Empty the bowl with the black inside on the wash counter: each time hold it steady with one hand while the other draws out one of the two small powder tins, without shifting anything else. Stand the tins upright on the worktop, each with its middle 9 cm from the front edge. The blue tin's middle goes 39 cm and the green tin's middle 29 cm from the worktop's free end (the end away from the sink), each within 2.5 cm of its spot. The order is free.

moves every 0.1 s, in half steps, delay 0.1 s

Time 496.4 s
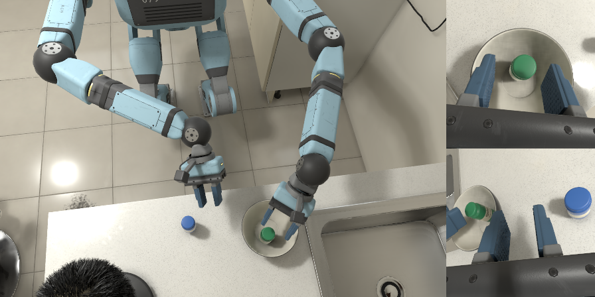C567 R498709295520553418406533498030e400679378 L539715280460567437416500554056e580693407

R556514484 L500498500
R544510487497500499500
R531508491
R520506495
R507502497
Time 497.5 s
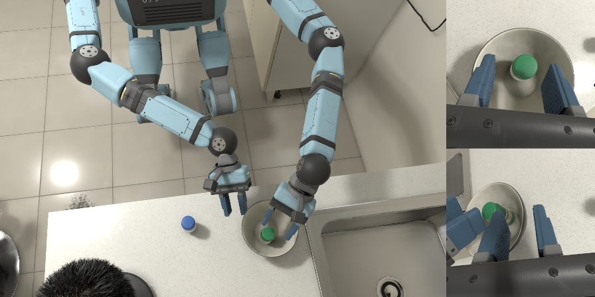C567 R514713290520550416406534497030e420685381 L539715280460567437415500553056e580693407

R513534466
R516542458
R517540460
R514532467
R510522478
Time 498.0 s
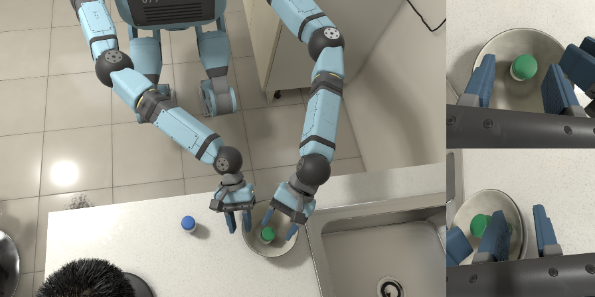C567 R518722280520550416406534498030e432694385 L539715280460567437415500553056e580693407

R504514485
hold
R501502497
hold
R501500502500500500476
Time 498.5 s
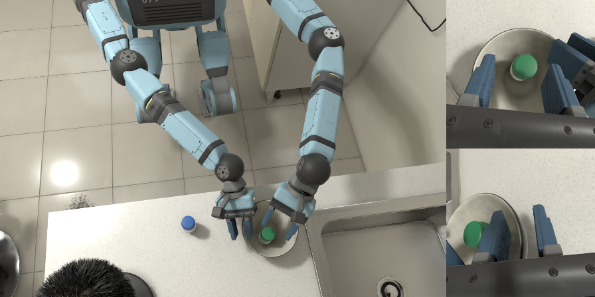C567 R519725277520550416406534497030e441698389 L539715280460567437415500553056e580693407

hold
R499498498
hold
hold
hold
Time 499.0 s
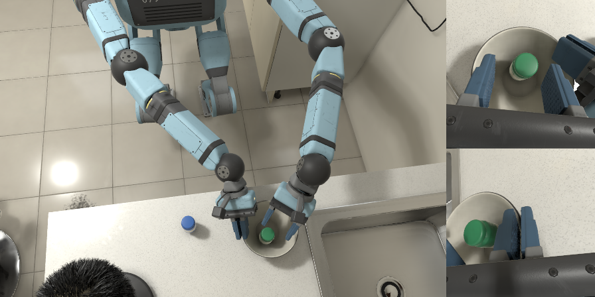C567 R519725277520550416406534497006e441698389 L539715280460567437415500553056e580693407

hold
L492506493
L486514484501500502500
L479526477504500505500
L479534477
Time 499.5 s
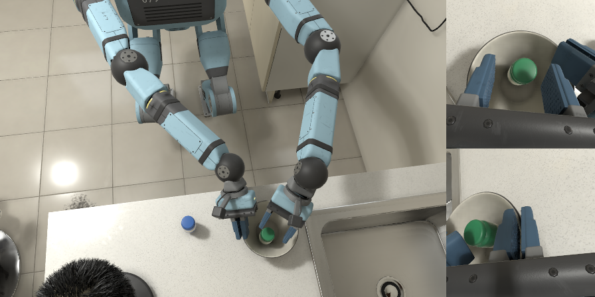C567 R519725277520550416406534497006e441698389 L537717278460567438416499554056e577694405

L483538481
L491534491501500502500
L498526496
L497518497
hold
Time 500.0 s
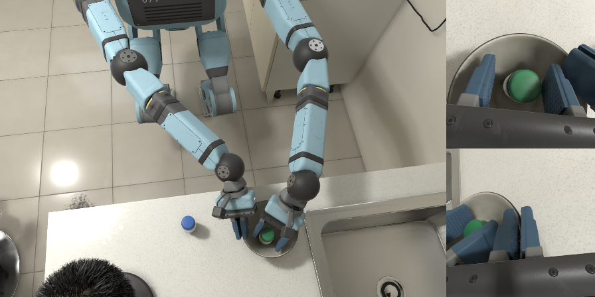C567 R519725277520550416406534497006e441698389 L534726275458567439416496554056e569699402

L500502500
L503500501500500500474
hold
hold
hold
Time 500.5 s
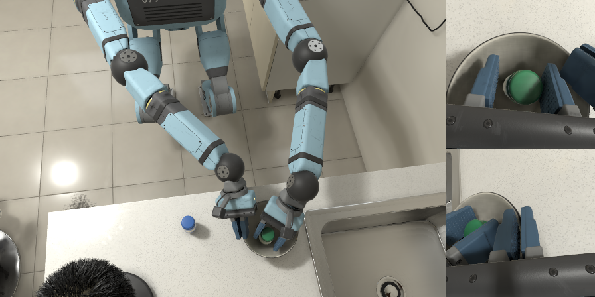C567 R519725277520550416406534497006e441698389 L534726275458567439416496554038e569700402

hold
hold
L499500498500500500492
hold
hold
hold
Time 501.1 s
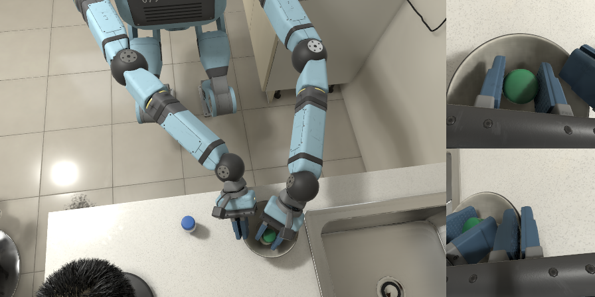C567 R519725277520550416406534497006e441698389 L534726275458567439416496554036e569700402

L503488501
L504472505e510476507
L509452509e517470508
L514440511e517470508
L516438511e515468509
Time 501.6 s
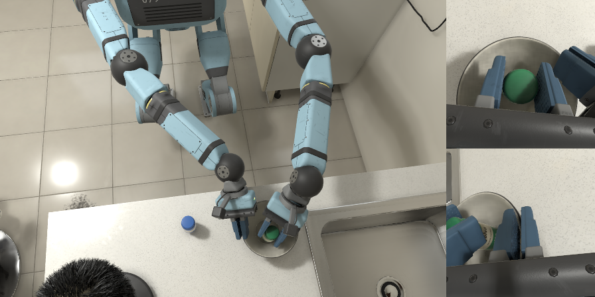C567 R519725277520550416406534497006e441698389 L535719276458567439416496554036e571696402

L515444513
L511452510
R500502500500500500524 L510462509
L509474505
R498498501 L505484502
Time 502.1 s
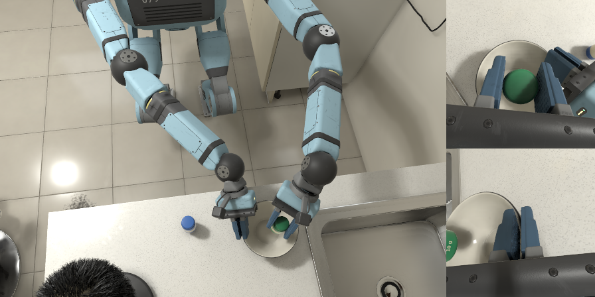C567 R519725277520550416406534497006e441698389 L539706279458567439416496554036e575689405

R492488501 L503494501
R479470503
R464450507 L500498500
R448436512 L496498500
R430440520505498502500 L480500500499498498500
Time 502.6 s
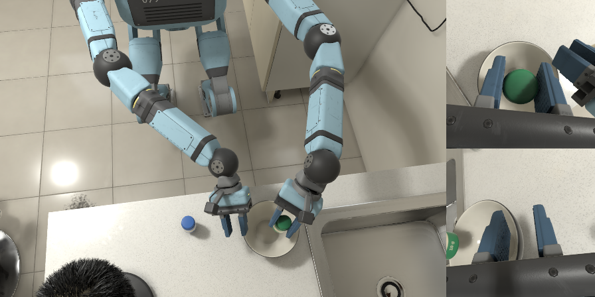C567 R515719278520550416406534497030e431693384 L540704279458567439416496554036e575688405

R416450529508498503500 L463504501499494498500
R408462535511498504500 L436504500499492498500
R406472540513496505504 L416506498500488500500e477484493
R405482542513496505500 L402506500499486498500e466476487
R402486541513496505514 L395506501499486498500e458480488
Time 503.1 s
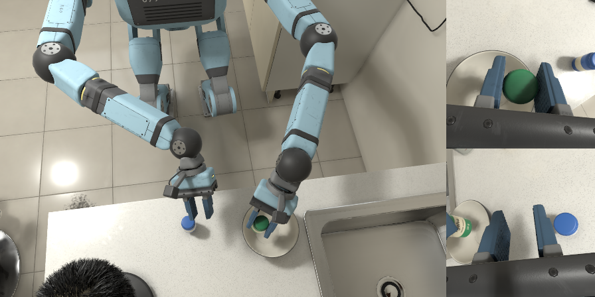C567 R493706287520556420405531498030e399679378 L527705279463567436412497548036e572687404

R403488543515496504500 L395510501499486498500e446480482
R403486543515496504511 L394508499499484498500
R403486543513498505500 L395506501497484499500
R403484543513498505510 L395508501498486501500
R405488542514496507500 L397510500500486500500e417486487
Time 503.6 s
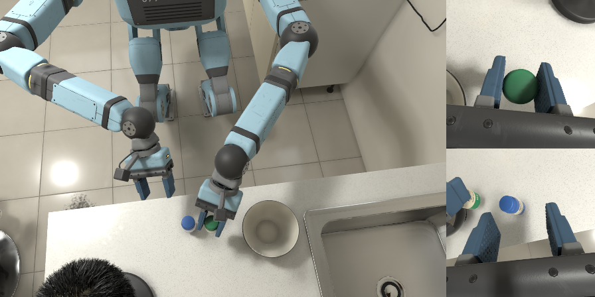C567 R464702300520567428404527498065e370674381 L495707279474567430406499534036e557681399

R403488543514496507510 L395512501499486498500
R403486543513496505500 L396516503499486498500
R407486542513496505505 L402526502499488498500
R416488538513498505500 L419540501499490498500
R427490533511498504500 L439550501e437522497
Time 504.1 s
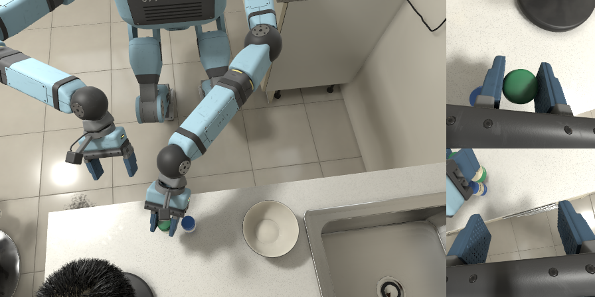C567 R441698311519575437403523498080e346672390 L469712279483567428403500523036e532681396

R440492527509498505500 L459550501498498501500
R453494521508498503500 L475546502
R469496514505498502500 L486534502
R479496507 L491522500
R489498505503500501500 L494510501
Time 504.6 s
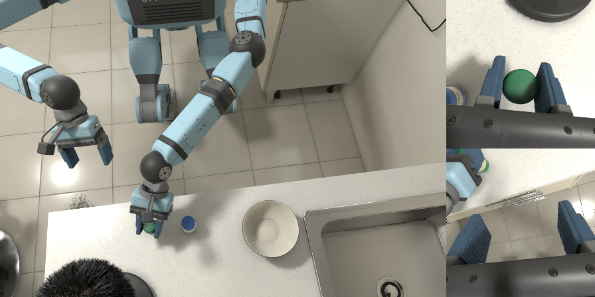C567 R425696318518580443402520497080e333672397 L458724280485566427402500520036e522687396

hold
hold
hold
L500508500
L500514500
L500516500
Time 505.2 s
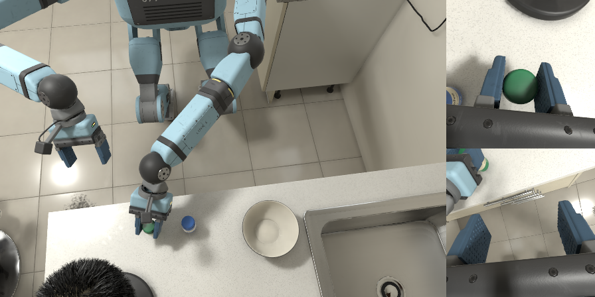C567 R424696318518581444402520497080e332672398 L458726280485566427402500520036e521688396

L500512500
L500510500
L500508500500500500520
hold
hold
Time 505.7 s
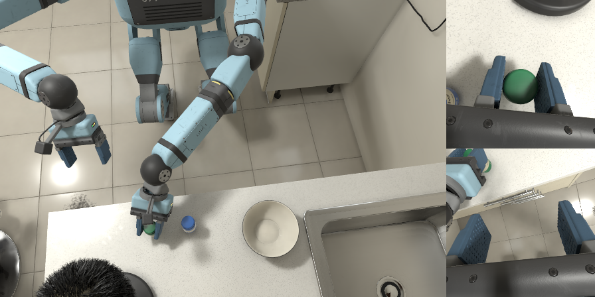C567 R424696318518581444402520497080e332672398 L458729280485566427402500520036e521690396

hold
hold
hold
L501488506
L503472512
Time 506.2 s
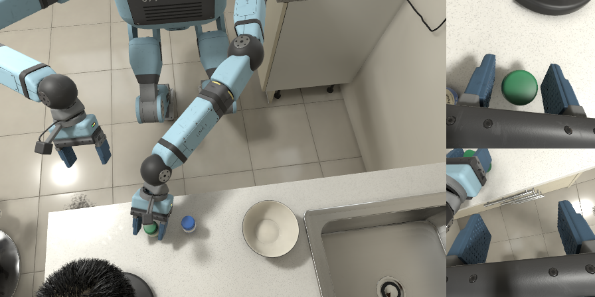C567 R424696318518581444402520497080e332672398 L458729280485566427402500520056e521690396

L506448524e532452503
L510430533500500500506e542438505
L512424543e551432510
L517426547502500499515
L519436546
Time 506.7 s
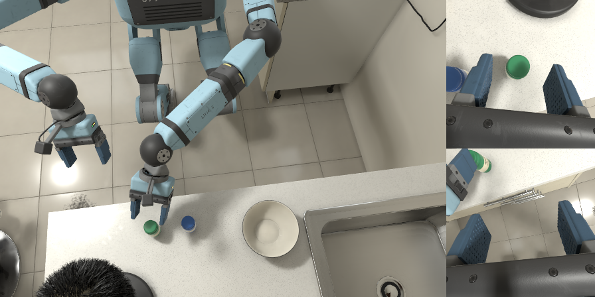C567 R424696318518581444402520497080e332672398 L460713288485566427402501520071e531677397

L519448542500500500506
L516460535
L512468527
L507478521
L506486513
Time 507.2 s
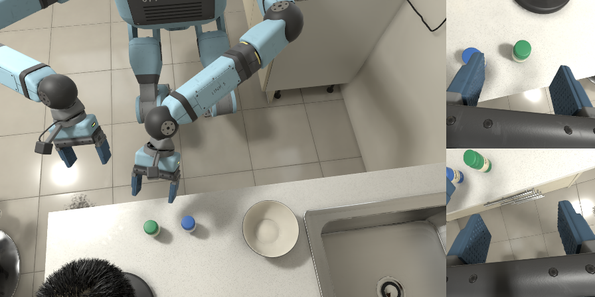C567 R424696318518581444402520497080e332672398 L464701298485566427402501520078e543666401

L502494505
L500498500501500502503
Le496494502
hold
L500500500
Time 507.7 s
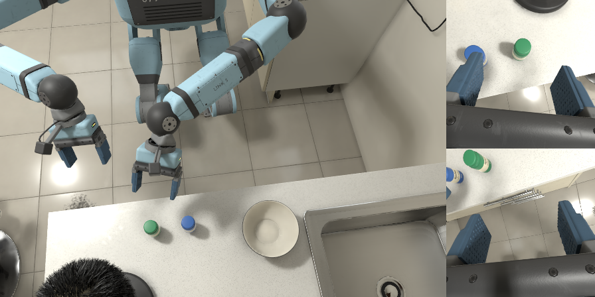C567 R424696318518581444402519497080e332672398 L465699299485567427402500520081e545664402

hold
hold
hold
hold
hold
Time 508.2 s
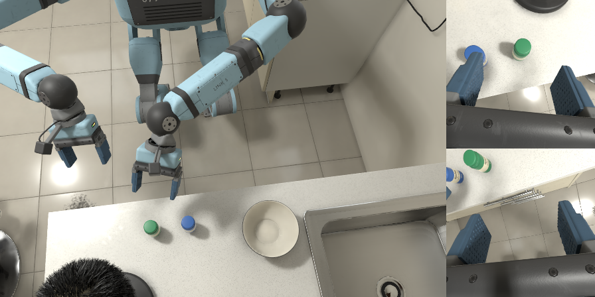C567 R424696318518581444402520497080e332672398 L465699299485567427402500520081e544663402

hold
hold
hold
hold
hold
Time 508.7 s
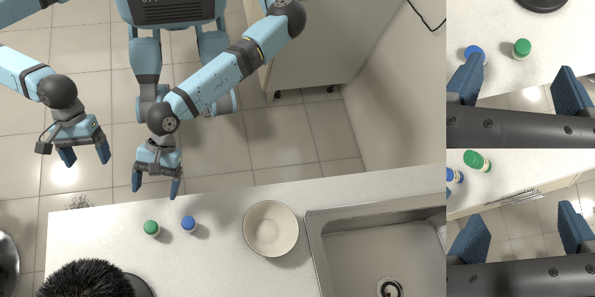C567 R424696318518581444402520497080e332672398 L465699299485566427402500520081e544663402

done
